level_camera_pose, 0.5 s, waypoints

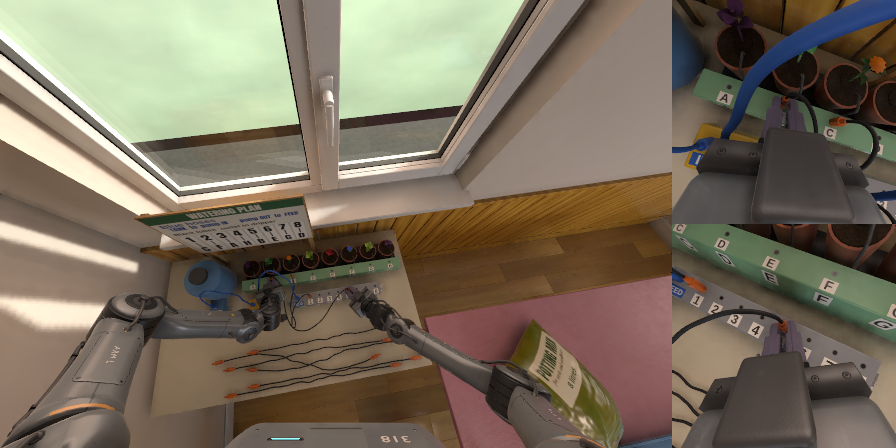R 57 966 122, -47 74 49, 72 0 69, 11. L -263 936 158, -22 72 65, 95 0 32, 11. Base. Head 0 66. Camera 1019, 0 91 41, 100 0 0
R514742281453574549572500569011 L434734290478572565595500532011 B500500500 E500500

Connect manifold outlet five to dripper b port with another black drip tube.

R514741280453573549572500570000 L434734289477573565594500533000
